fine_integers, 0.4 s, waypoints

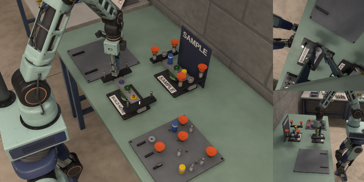R 409 183 972, 0 0 -100, 68 74 0, 29. Base. Camera 32 -833 1935, 30 63 -72, 90 -43 0
40858,18283,97225,11397,29259,-65,2876,0,0,0

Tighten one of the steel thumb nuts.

40780,18358,97183,22523,21911,-61,1771,-24,-27,0
